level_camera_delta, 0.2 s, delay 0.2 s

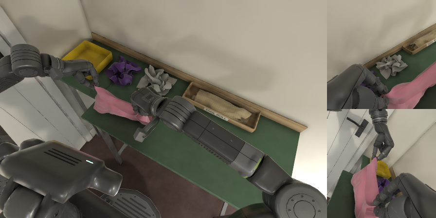R -63 563 340, -18 96 21, -64 -28 71, 0, tips 15 37 125, 24 49 125, 8 51 127, -10 43 56, -22 42 51. L -233 562 443, 28 96 -8, -60 10 -80, 0, tips 15 -38 125, 24 -50 126, 8 -49 126, -10 -43 56, -22 -42 51. Base. Camera 775, 3 85 52, 100 -4 0

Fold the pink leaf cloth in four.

R546462476507509506500t501517494i498494498m498491496r500499500l500500500 L545464475498508489501t501483494i497507498m497508495r500500500l501501500 B500500500
